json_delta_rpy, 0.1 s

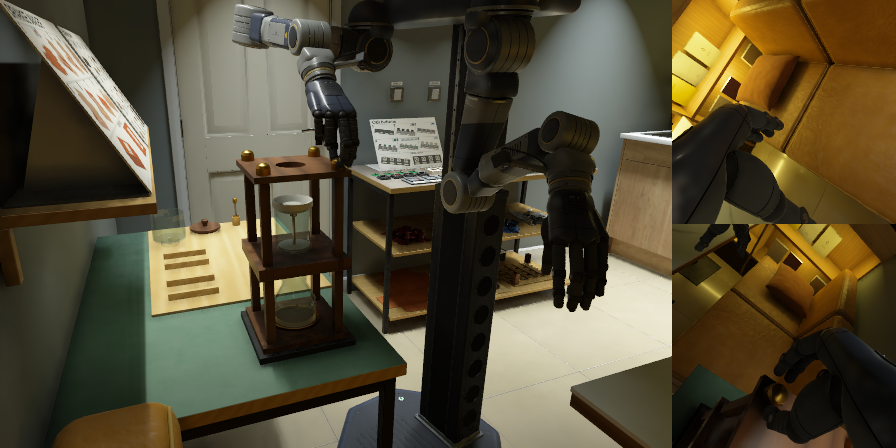R 387 130 388, 1 -1 -100, 16 99 -1, 33, tips 15 23 124, 23 71 125, 6 71 125, -10 40 66, -21 39 58. L 223 481 237, 0 0 -100, -70 -72 0, 96, tips 15 12 123, 21 -106 124, 4 -106 125, -13 -107 122, -28 -104 102. Base. Camera 853 857 547, -51 -80 -32, -85 53 0

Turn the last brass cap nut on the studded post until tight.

{"right": {"position": {"x": -0.2, "y": -0.7, "z": -0.9}, "rotation": {"roll": 0.1, "pitch": 0.0, "yaw": 8.9}}}
